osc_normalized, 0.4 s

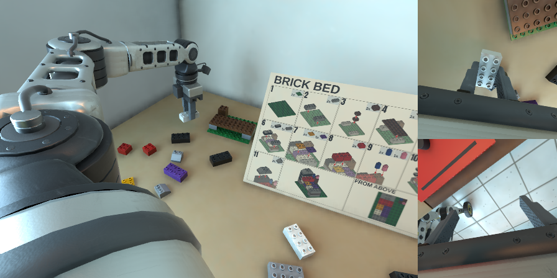R 378 -530 185, 0 0 -100, 0 -100 0, 110. L 385 601 75, 0 0 -100, -5 -100 0, 30. Base. Head 54 40. Camera 89 69 471, 44 62 -65, 81 -58 0

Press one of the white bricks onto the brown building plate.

[0.000, 0.000, 0.000, 0.000, 0.000, 0.000, -1.00, 0.528, -0.301, 0.034, 0.002, 0.000, 0.678, 0.63, 0.000, 0.000, 0.000, 0.000, 0.000]
